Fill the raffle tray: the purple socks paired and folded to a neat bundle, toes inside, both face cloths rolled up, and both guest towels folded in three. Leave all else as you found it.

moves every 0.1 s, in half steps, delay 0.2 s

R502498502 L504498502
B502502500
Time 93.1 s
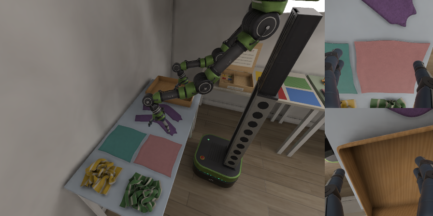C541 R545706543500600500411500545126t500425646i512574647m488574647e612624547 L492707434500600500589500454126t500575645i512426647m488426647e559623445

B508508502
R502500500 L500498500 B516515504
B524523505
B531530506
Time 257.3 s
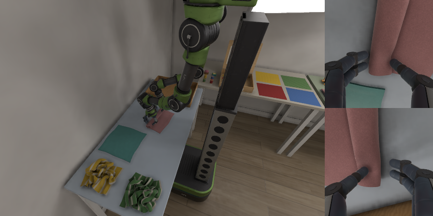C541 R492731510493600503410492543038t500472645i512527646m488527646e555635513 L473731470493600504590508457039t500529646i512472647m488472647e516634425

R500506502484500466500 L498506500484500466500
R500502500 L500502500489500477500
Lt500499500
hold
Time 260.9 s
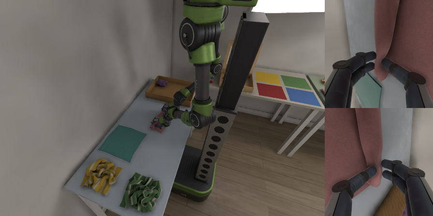C541 R503730504431562538446421530009t500488645i512513647m488513647e595634523 L482730464431562538554579470009t500513645i512487647m488486647e546634386

hold
R506496497495500489500 L504496500495498489500
R508492497487500477500t500498500i500501500m500501500 L508492497487498475500t500502500i500499500m500499500
R509494495482500468500t500495500i500504500m500504500 L508492497482498468500t500505500i500496500m500497500
R509496495480500464500t500494500i500506500m500506500 L508496497482500464500t500506500i500494500m500495500
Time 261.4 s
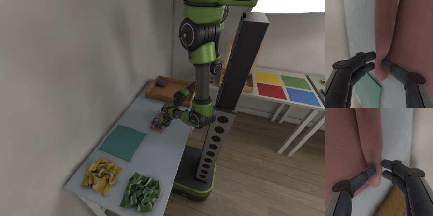C541 R503730504433565537443424531009t500487645i512513647m488513647e596634522 L483730464433564536556577469010t500514645i512487647m488486647e547634387

R507500495480500462500t500494500 L508500497482500462500
R506502497479500460500 L506502497479500460500
R504504498479500460500 L506502497477500458500
R504504498477500458500 L504502500477500458500
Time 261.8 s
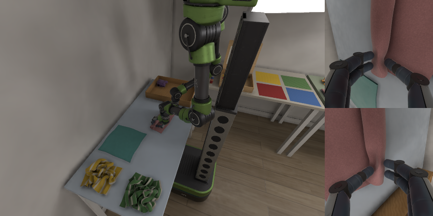C541 R505730503449581528429441539021t500481645i512518647m488518647e594635517 L484730463448581528571559462020t500519645i512482647m488482647e545635393

R502504498479500460500 L502504500479500460500
R502502498480500462500 L502504500480500462500
R502502500482500464500t500501500 L500502500480500464500
R500500500482502468500 L500498500482500468500
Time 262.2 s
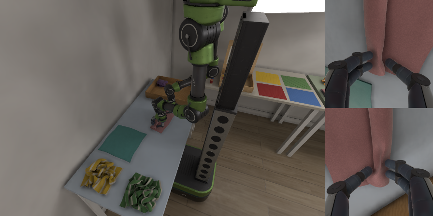C541 R506731503469594517418465545023t500479645i512519647m488520647e585637513 L485731463469593517582535455021t500520646i512481647m488481647e539637403

R500500500489502477500m500499499 L500498500487500477500
R502500500495500489500
Rm500498499 Lm500500499
Ri500499500
